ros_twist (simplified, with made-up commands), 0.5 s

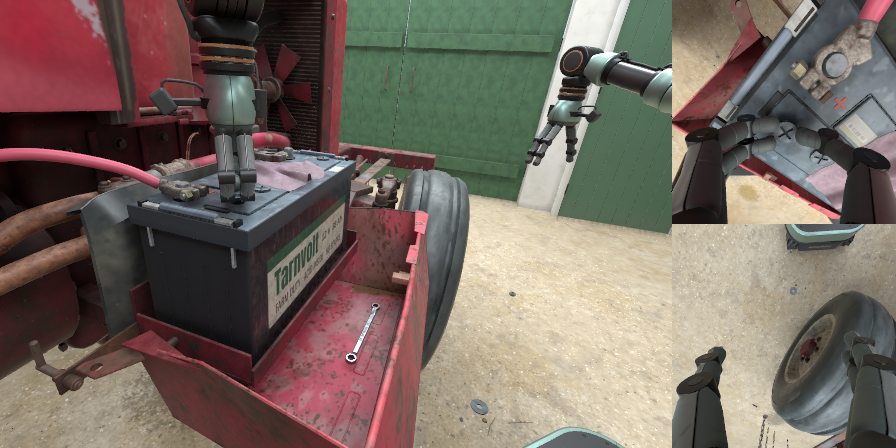R 544 -236 843, 0 0 -100, 0 100 0, 126, tips 0 -75 146, 12 74 147, -12 74 147. L 378 616 858, 0 0 -100, 100 -8 0, 17, tips 0 20 130, 12 -13 131, -12 -15 131. Camera -60 674 1010, 83 -39 -40, -40 -92 6

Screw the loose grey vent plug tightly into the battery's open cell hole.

right_twist: {linear: {x: 0.000, y: 0.000, z: 0.000}, angular: {x: 0.00, y: 0.00, z: 0.00}}
right_gripper: {position: 0.126}
right_thumb: {thumb_x: 0.000, thumb_y: 0.000, thumb_z: 0.000}
right_index: {index_x: 0.000, index_y: 0.000, index_z: 0.000}
right_middle: {middle_x: 0.000, middle_y: 0.000, middle_z: 0.000}
left_twist: {linear: {x: 0.000, y: 0.000, z: -0.009}, angular: {x: 0.00, y: 0.00, z: 0.00}}
left_gripper: {position: 0.002}
left_thumb: {thumb_x: 0.000, thumb_y: 0.004, thumb_z: 0.002}
left_index: {index_x: 0.000, index_y: 0.001, index_z: 0.000}
left_middle: {middle_x: 0.000, middle_y: -0.004, middle_z: 0.003}
